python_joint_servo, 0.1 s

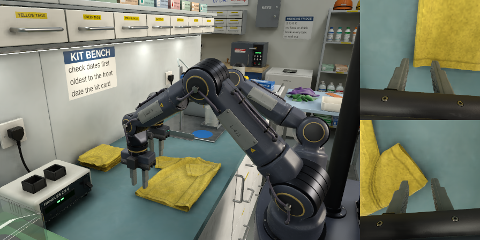R joints -11 66 12 47 -31 76 -66, 637 -61 46, 0 -1 -100, 100 3 0, 35. L joints -14 47 -13 79 -13 58 -76, 559 170 45, 0 0 -100, -100 -3 0, 34. Torso joints 529. Base. Camera 58 833 567, 44 -84 -33, -89 -46 1
right.servo_j([-0.189, 1.151, 0.205, 0.825, -0.545, 1.324, -1.145])
right.gripper.move(0.035)
left.servo_j([-0.240, 0.815, -0.220, 1.377, -0.219, 1.004, -1.334])
left.gripper.move(0.034)
torso.move(0.529)
base.move(0.000, 0.000, 0.000)

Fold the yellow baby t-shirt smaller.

right.servo_j([-0.182, 1.176, 0.200, 0.826, -0.550, 1.294, -1.144])
left.servo_j([-0.229, 0.839, -0.218, 1.386, -0.222, 0.970, -1.332])
